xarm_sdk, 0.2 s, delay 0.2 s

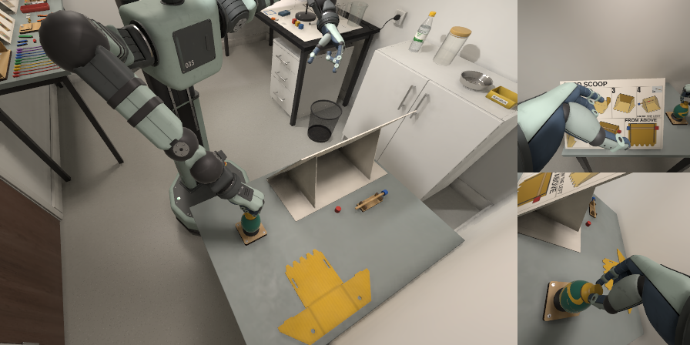R 567 -219 129, -1 -1 -100, 85 52 -1, 8, tips 12 24 104, 14 51 106, 6 38 53, -9 36 47. L 473 200 345, 4 -71 -70, -100 -5 -1, 48, tips 12 2 105, 12 -81 105, 5 -36 62, -9 -33 55. Base. Camera 784 -449 701, -40 47 -79, 75 66 2
right.set_servo_cartesian([567.3, -219.1, 129.0, -179.4, 0.2, 121.4])
right.set_gripper_position(85)
right.move_thumb(12.1, 23.7, 104.2)
right.move_index(13.9, 50.7, 105.6)
right.move_middle(5.7, 38.0, 52.8)
right.move_ring(-9.1, 36.1, 46.7)
left.set_servo_cartesian([473.3, 200.2, 344.9, -179.5, -45.2, -87.2])
left.set_gripper_position(510)
left.move_thumb(12.5, 2.1, 104.7)
left.move_index(12.3, -81.3, 105.4)
left.move_middle(5.2, -36.4, 62.2)
left.move_ring(-8.8, -33.4, 55.3)
base.move(0.0, 0.0, 0.0)

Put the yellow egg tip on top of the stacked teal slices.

right.set_servo_cartesian([567.5, -218.7, 130.2, -179.7, 0.9, 101.7])
right.set_gripper_position(0)
right.move_thumb(14.8, 35.9, 101.0)
right.move_index(15.0, 41.0, 102.4)
right.move_ring(-9.1, 36.1, 46.6)
left.set_servo_cartesian([473.8, 201.2, 344.4, -179.7, -45.3, -87.1])
left.set_gripper_position(517)
left.move_thumb(12.1, 2.2, 104.6)
left.move_index(12.4, -81.3, 105.4)
left.move_middle(5.2, -36.4, 62.4)
left.move_ring(-8.8, -33.3, 54.6)
base.move(0.2, -0.1, 0.0)
